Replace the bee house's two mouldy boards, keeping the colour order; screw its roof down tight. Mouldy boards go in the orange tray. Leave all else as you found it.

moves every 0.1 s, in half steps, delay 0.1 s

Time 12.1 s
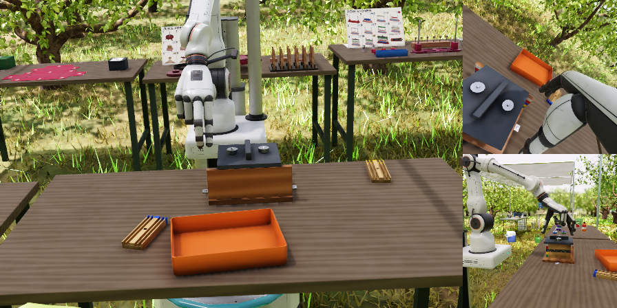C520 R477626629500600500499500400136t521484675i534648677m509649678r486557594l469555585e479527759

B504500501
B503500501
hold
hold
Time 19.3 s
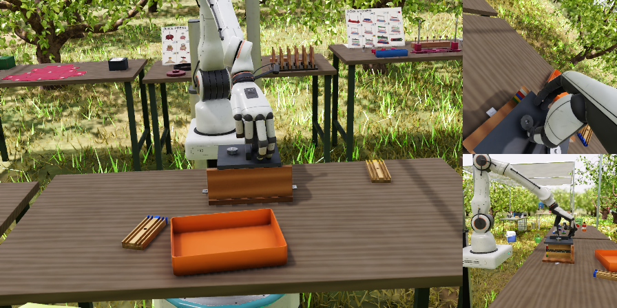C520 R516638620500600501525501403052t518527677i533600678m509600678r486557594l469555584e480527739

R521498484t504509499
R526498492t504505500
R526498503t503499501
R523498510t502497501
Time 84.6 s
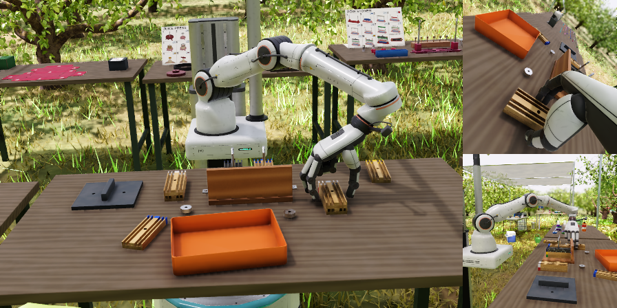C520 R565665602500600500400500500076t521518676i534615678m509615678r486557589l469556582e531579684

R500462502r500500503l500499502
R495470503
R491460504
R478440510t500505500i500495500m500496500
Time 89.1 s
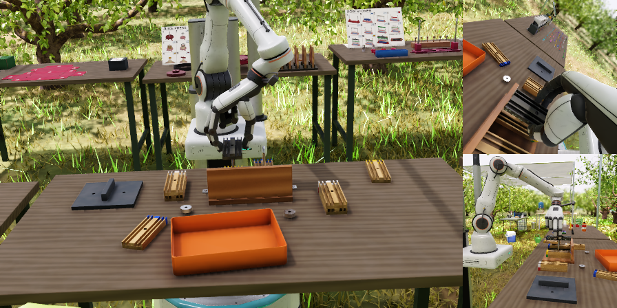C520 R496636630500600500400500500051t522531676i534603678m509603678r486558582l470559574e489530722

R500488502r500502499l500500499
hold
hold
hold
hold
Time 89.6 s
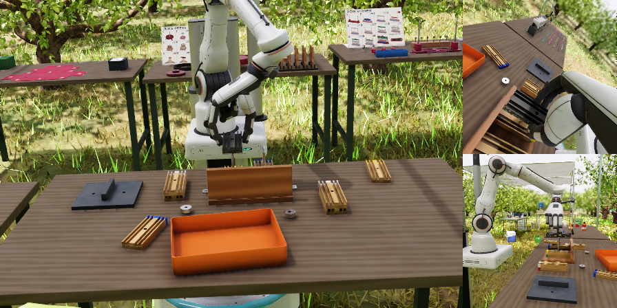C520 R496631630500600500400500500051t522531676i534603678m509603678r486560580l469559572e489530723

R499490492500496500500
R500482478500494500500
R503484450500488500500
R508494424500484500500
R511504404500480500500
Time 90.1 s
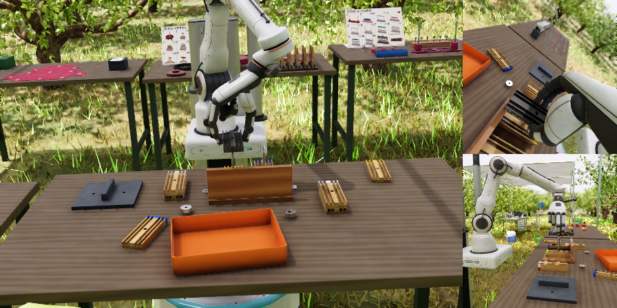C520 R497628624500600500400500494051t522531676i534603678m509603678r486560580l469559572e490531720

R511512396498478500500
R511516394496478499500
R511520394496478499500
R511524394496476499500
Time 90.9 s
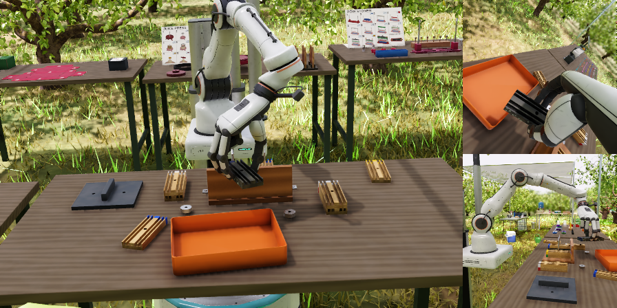C520 R502637578499600502408500462051t522531676i534603678m509603678r486560580l469559572e498549690

R510534398494476499500
R509538404494478499500
R510538412494480499500
R507534438496484499500
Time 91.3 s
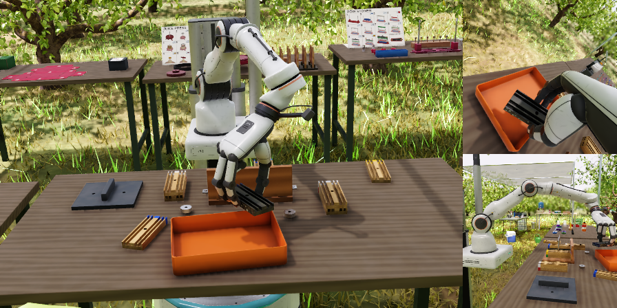C520 R505645556499600502415500447051t522531676i534603678m509603678r486560580l469559572e500565675

R502524466496490497500
R499510486
R498500498
hold
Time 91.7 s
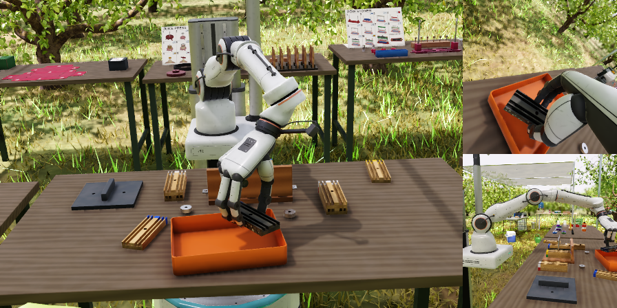C520 R506652547500600502420501440051t522531676i534603678m509603678r486560580l469559572e500575669

hold
R492506501498500500500
R487516502
R487526502
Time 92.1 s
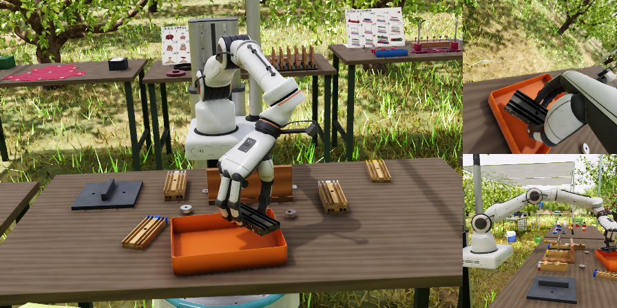C520 R506652547500600500420500440051t522531676i534603678m509603678r486560580l469559572e500574669

R492532501
R496536501
R500536502
R500532502
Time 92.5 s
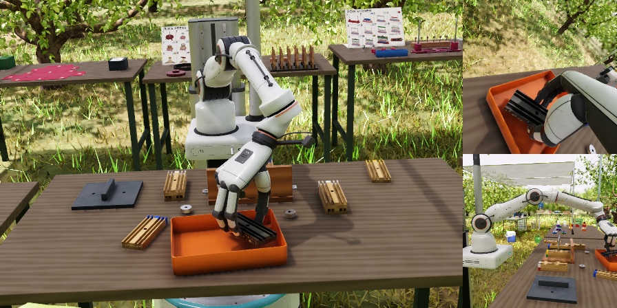C520 R504658546500600500420500440051t522531676i534603678m509603678r486560580l469559572e500576669

R499524504
R497514504
R498506502t501516497i499491499m500492498r500501499
R498502502t500506499i500497499m500497499r500501500
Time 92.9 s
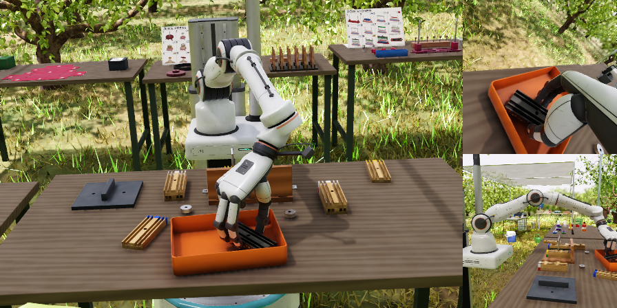C520 R504666546500600500420500440051t522531676i534603678m509603678r486560580l469559572e500577668

R498502502t500499500i500501500m500501500r500499500
Rt500499500r500499500
Rt500499500i500502500m500502500
Rt500498500i500503500m500502500
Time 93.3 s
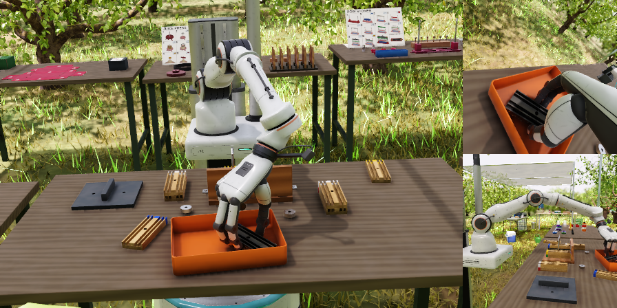C520 R504667546500600500420500440054t522529677i534604678m509604678r486560580l469559572e500578668

Rt500495500i500505500m500505500r500500502l500499502
Rm500504500r500499503
Rt500497500i500502500m500502500r500498508l501497507
R500488502r500499506l501498505
R500474502r500499504l502497505
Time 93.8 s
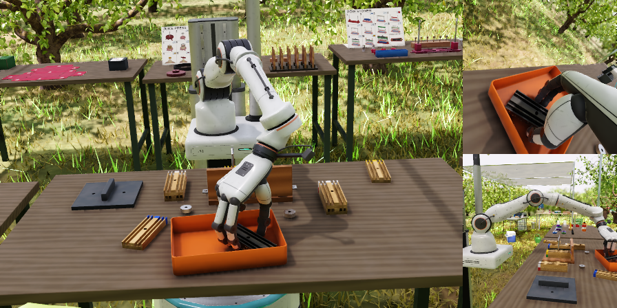C520 R504667546500600500420500440064t521524677i534609678m509609678r486558583l469557575e500578668

R500462502r500500503l501498504
R498456502
R499460506r500500503
R499470514500502500500t500501500i500499500r499500503l500501502
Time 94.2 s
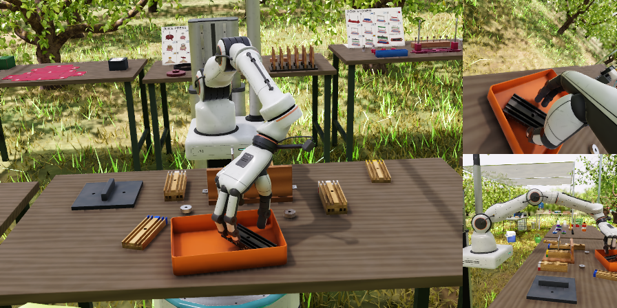C520 R504660546500600500420500440064t521524677i534609678m509609678r486558589l470554581e500576669

R504474533502508500500
R510464559500514500500r500500503l500501502
R513458584500520500500
R515460598502522500500
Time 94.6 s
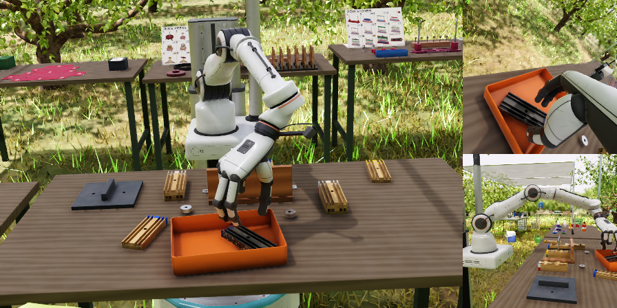C520 R506653553500600500417500445063t522525677i534608678m509609678r486558592l469555583e500567674

R516466602502522500500
R516468604502522500500
R517470609504522501500
R517472607504522501500
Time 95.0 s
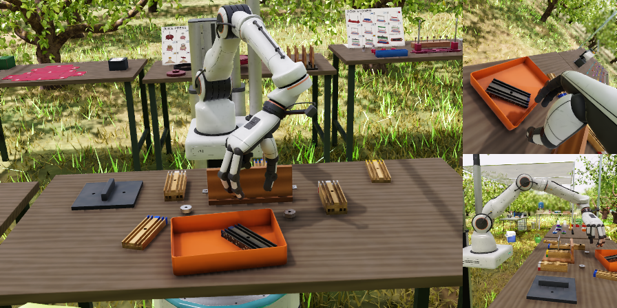C520 R509645575500600498409500459063t522525677i534608678m509609678r486558593l469555584e501552687

R515474606504524501500
R515474606504524501500
R517476607504522501500
R517480607504522501500
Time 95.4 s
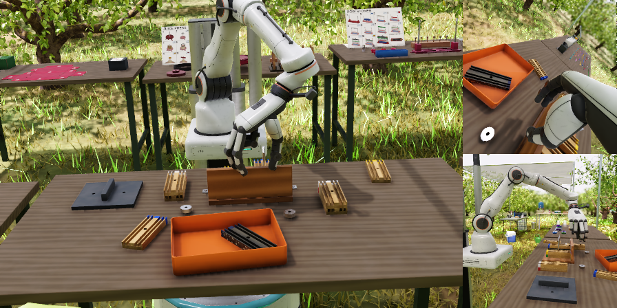C520 R513639598500600498403500476062t522525677i534608678m509609678r486558593l469555584e501542700

R517484607504522499500
R516488602504522499500
R513496588504520501500
R509506565504514501500
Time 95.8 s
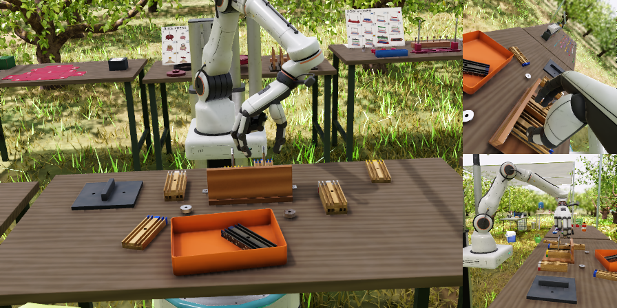C520 R517636621500600498400500492062t521525677i534608678m509609678r486558594l469555584e499535712

R505514538504508499500
R501520516
R499536504
R498554500
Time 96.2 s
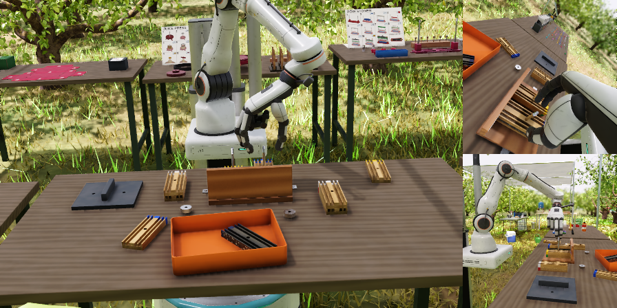C520 R519639630500600499400500499062t521525677i534608678m509609678r486558594l469555584e499534715

R498560502
R497552504500500500500
R498536502
R498522502i500499500m500499500
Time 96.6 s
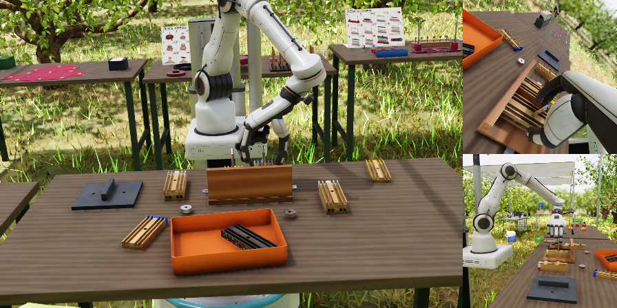C520 R519651630500600500400500499062t521525677i534608678m509609678r486558594l469555584e502537711

R498512502t500505500i500495500m500494500
R498504502
R498500502i500495500m500494500
Rt500504500i499500500m500500499
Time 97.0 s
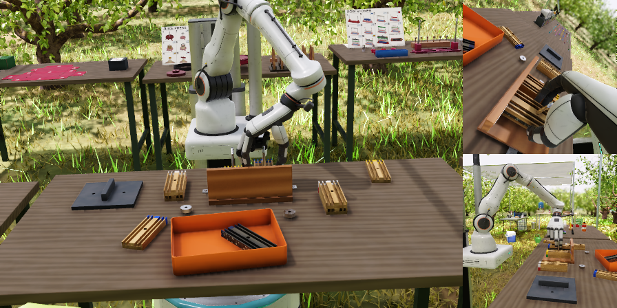C520 R519655630500600500400500499056t522528677i534605678m509605678r486558594l469555584e503538709

Rt499500500i500499500m500499500
Rt500509498i499495499m500495498r500500498l501500499
Rt501517496i499490498m499490497r500500496l501501496
R498494502t502521495i499488497m499487496
R498484502i499488498r500500496l501501496
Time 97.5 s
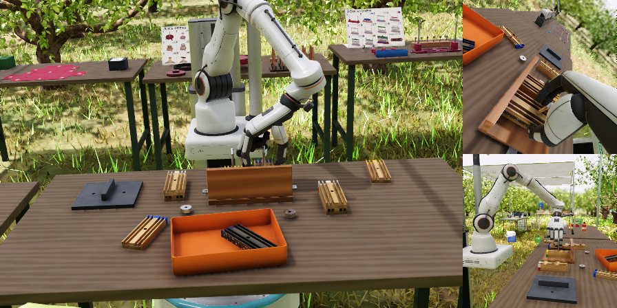C520 R519655630500600500400500499051t522531676i534604678m509604678r486558591l470556582e502538709

R498468502t501521496m500488497r500500496l501501497
R500454502r499500496l501501497
R500444502r499501496l500501497
R500442502r500501496l500501497
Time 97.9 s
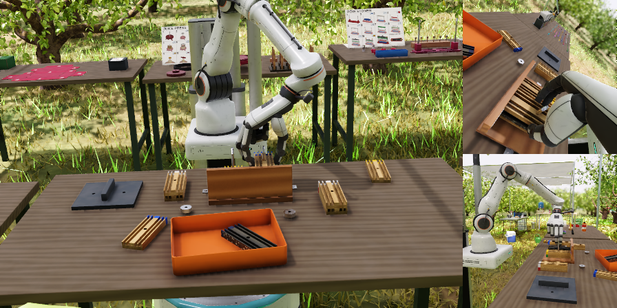C520 R519647630500600500400500499051t522531676i534603678m509603678r486558586l470557578e501536712

R498442502
R498442502r500501496l500501497
R500450502
R500462502
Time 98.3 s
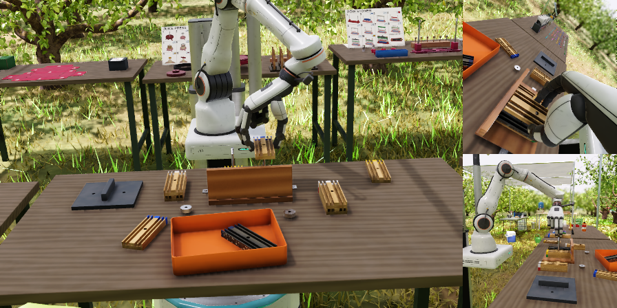C520 R519635630500600500400500499051t521531676i534603678m509603678r486559582l469558574e498534716

R498478502r499502498l500501499
R498488500
hold
R498500502
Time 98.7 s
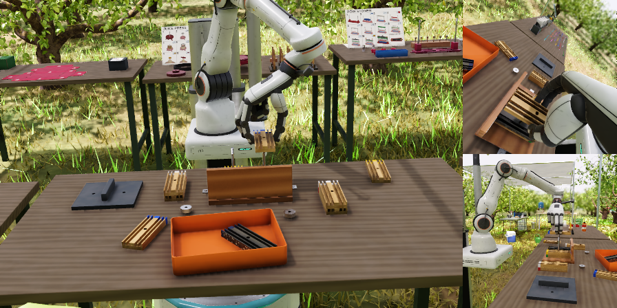C520 R519631630500600500400500499051t521531676i534603678m509603678r485560580l469560573e497533717

hold
R499492504
R503480505
R517478509
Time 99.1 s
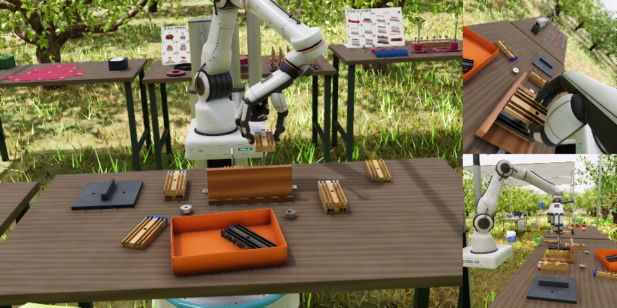C520 R519630630500600500400500499051t521531676i534603678m509603678r485560580l469560573e498533717

R534486516
R555504524
R572526531
R575544534
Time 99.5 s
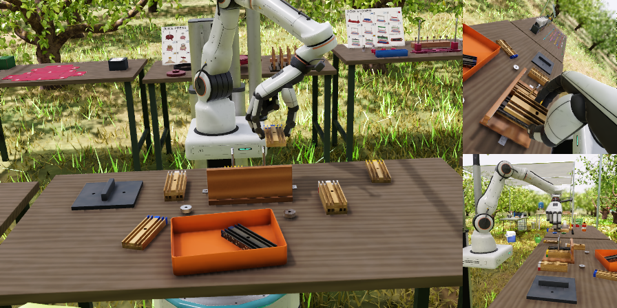C520 R529629634500600500400500499051t521531676i534603678m509603678r485560580l469560573e500534717

R575552534
R572556531
R570560531
R566566530
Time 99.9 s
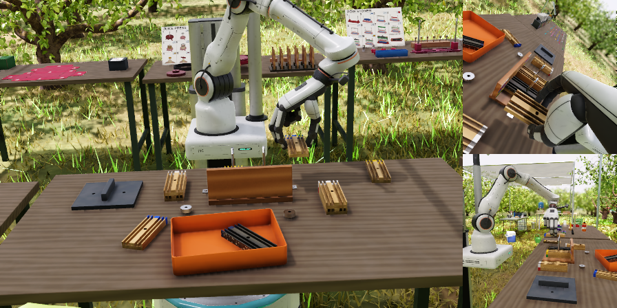C520 R546641641499600500400499499051t521531676i534603678m509603678r485560580l469560573e509538714

R564570530
R553568524
R543564520
R526550513
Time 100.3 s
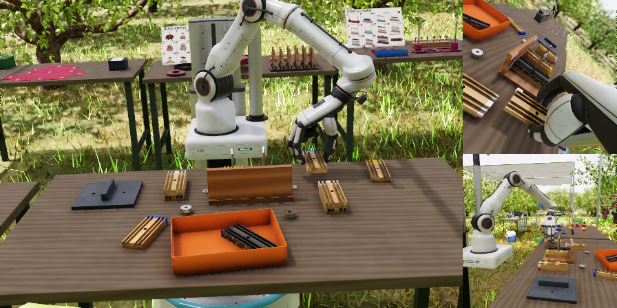C520 R559657647498600500400498499051t521531676i534603678m509603678r485560580l469560573e520545711

R511532506
R502522502
R498522502
R498520502
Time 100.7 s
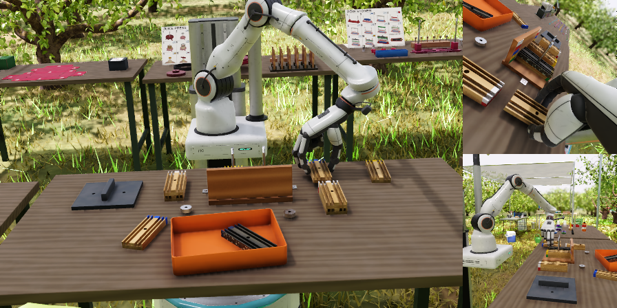C520 R562664648499600500400499499051t521531676i534603678m509603678r485560580l469560573e525548709

R498514500t501520496m499490498r500501499
R498506500t501510498i500495499m500495499
R498502502t500499500i500501500m501500500r500499500
Rm500501500r500499500
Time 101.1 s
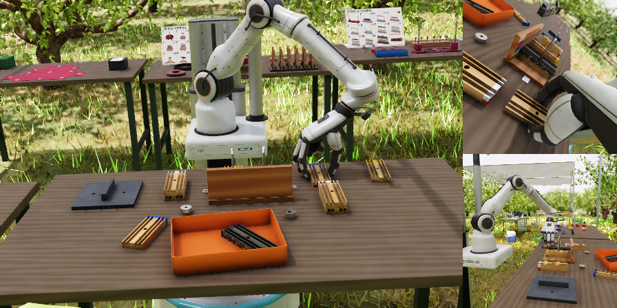C520 R562668648500600500400500499052t521530676i534603678m509603678r486561580l469560573e525550708

Rt500499500i500502500m500502500
Rt500499500i500502500m500502500
Rt500497500i500503500m500503500
Rt500490500i500508500m500510500r500499502l500500503
Rt500488500i500509500m499514500r500498509l501497507
Rt500492500m499513499r500499507l502495506
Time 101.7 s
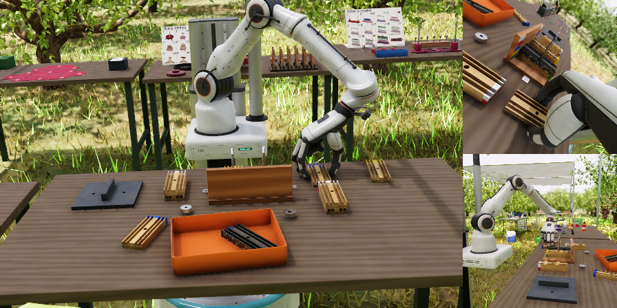C520 R562668648500600500400500499066t521523677i534610678m509610678r486559581l468559574e525550708

R498496502m499509499r500499505l501497507
R498484502m500503500r500500503l500500504
R498472502m500497501r500500503l500501504
R498468502m501494501r500500503l501500503
